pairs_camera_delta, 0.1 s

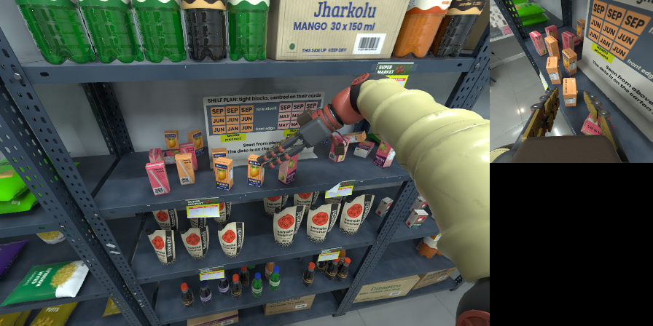R 73 -21 577, -67 44 59, 36 -51 78, 55. Base. Head -10 32. Camera 400, 0 -85 -53

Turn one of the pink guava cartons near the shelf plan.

position x=+17 y=-20 z=-7 rotation rx=+0.5 ry=+2.3 rz=+2.0 grip=+3 | base forward=+0 left=+0 turn_left=+0.0 | head pan=-0.1 tilt=+0.1
